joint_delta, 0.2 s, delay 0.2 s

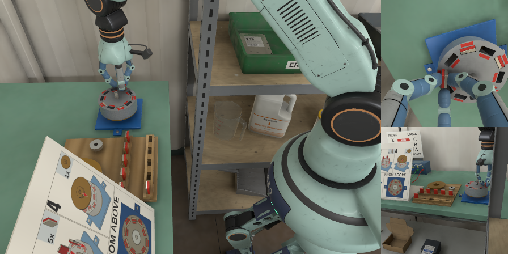R joints 32 35 84 6 54 -80, 471 -303 77, 1 0 -100, 72 70 0, 11, tips 0 -11 147, 9 6 148, -17 9 146. Torso joints 269. Base. Camera 336 367 584, -8 -69 -72, -100 8 4

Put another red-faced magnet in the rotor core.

R500502501500497500489t500504498i495494496m500500500 B500500500
